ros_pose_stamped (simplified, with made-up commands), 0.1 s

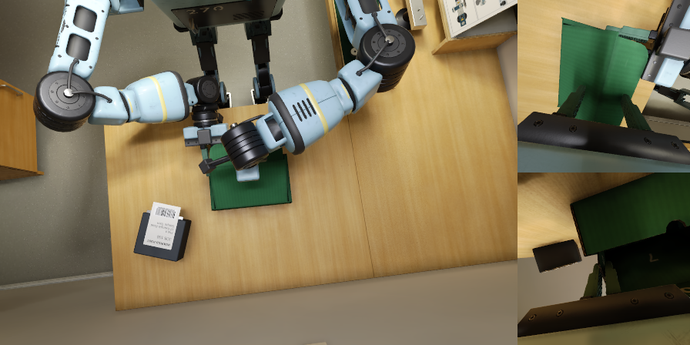R 502 -95 977, 94 -3 -34, 5 100 6, 8. L 500 1 1038, -4 -2 -100, -100 3 4, 65. Base. Camera 635 16 1827, -13 1 -99, 14 99 0
right_pose: {position: {x: 0.5024, y: -0.0953, z: 0.9770}, orientation: {x: 0.039, y: 0.816, z: 0.008, w: 0.576}}
right_gripper: {position: 0.0079}
left_pose: {position: {x: 0.4997, y: 0.0006, z: 1.0385}, orientation: {x: 0.698, y: -0.716, z: -0.006, w: 0.020}}
left_gripper: {position: 0.0649}
base: {forward: 0.0000, left: 0.0000, turn_left: 0.000}

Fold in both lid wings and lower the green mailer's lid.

right_pose: {position: {x: 0.4803, y: -0.0953, z: 0.9832}, orientation: {x: 0.043, y: 0.822, z: 0.009, w: 0.568}}
right_gripper: {position: 0.0245}
left_pose: {position: {x: 0.5002, y: 0.0005, z: 1.0384}, orientation: {x: 0.698, y: -0.716, z: -0.006, w: 0.020}}
base: {forward: 0.0000, left: -0.0001, turn_left: 0.000}
